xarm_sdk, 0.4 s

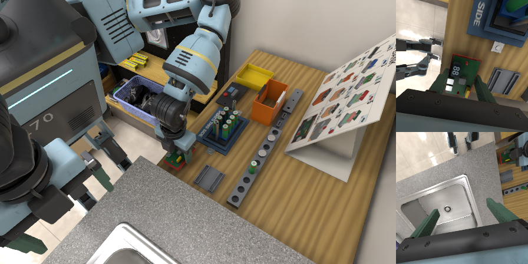R 461 -101 328, 0 0 -100, 0 100 0, 110. L 365 185 34, 0 0 -100, 99 12 0, 57. Base. Camera 701 -58 692, -42 42 -80, 76 65 -6
right.set_servo_cartesian([460.9, -100.6, 328.4, 179.9, 0.1, 180.0])
right.set_gripper_position(850)
left.set_servo_cartesian([364.9, 185.1, 34.1, 179.8, 0.2, 96.7])
left.set_gripper_position(444)
base.move(0.0, 0.0, 0.0)

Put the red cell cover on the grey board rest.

right.set_servo_cartesian([461.0, -100.7, 328.3, 179.9, 0.1, 179.9])
left.set_servo_cartesian([365.8, 185.3, 20.7, 180.0, -0.6, 97.4])
left.set_gripper_position(359)
